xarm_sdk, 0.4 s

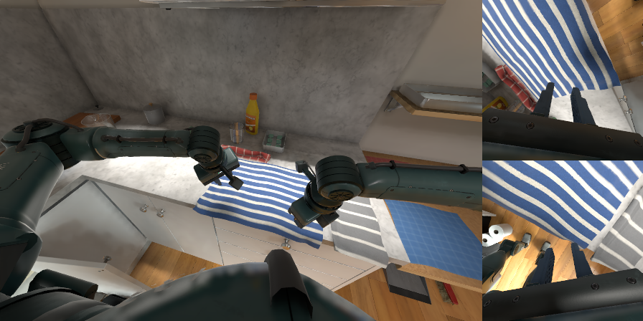R 359 -105 1024, 18 -1 -98, 63 -77 12, 30. L 438 142 1041, 38 -2 -92, -60 76 -27, 30. Base. Head 12 42. Camera 111 17 1432, 73 15 -67, 21 -98 0
right.set_servo_cartesian([359.5, -105.4, 1023.5, 172.8, -7.4, 40.2])
right.set_gripper_position(230)
left.set_servo_cartesian([438.5, 142.0, 1041.2, -163.9, 15.8, -137.1])
left.set_gripper_position(231)
base.move(0.0, 0.0, 0.0)
head.move(12.0, 42.0)

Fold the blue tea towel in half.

right.set_servo_cartesian([359.6, -105.5, 1023.4, 172.8, -7.5, 40.3])
left.set_servo_cartesian([438.5, 142.2, 1041.1, -163.8, 15.8, -137.0])
base.move(24.5, -2.9, -0.3)
head.move(12.1, 42.0)
